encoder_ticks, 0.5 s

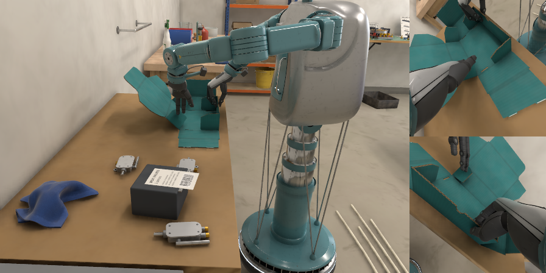R joints 68 24 -92 127 28 -100 97, 368 -43 905, -5 0 -100, 100 2 -5, 0, tips 16 38 123, 21 50 125, 5 51 124. L joints 93 40 -100 87 98 -64 -39, 500 201 930, -4 35 -93, -11 93 36, 30, tips 56 -104 74, 27 -143 97, 6 -154 102. Torso joints 333. Base. Camera 415 1293 1331, 0 -92 -40, -100 -1 2
2823,2322,999,3497,2361,911,3151,0,16,38,123,21,50,125,5,51,124,3102,2500,905,3034,3169,1316,1600,30,56,-104,74,27,-143,97,6,-154,102,333,0,0,2048

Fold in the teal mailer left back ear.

2818,2321,992,3490,2357,917,3150,0,21,65,111,18,27,112,5,47,122,3095,2602,913,3086,3221,1368,1545,30,56,-104,74,27,-143,96,5,-154,101,332,0,0,2048
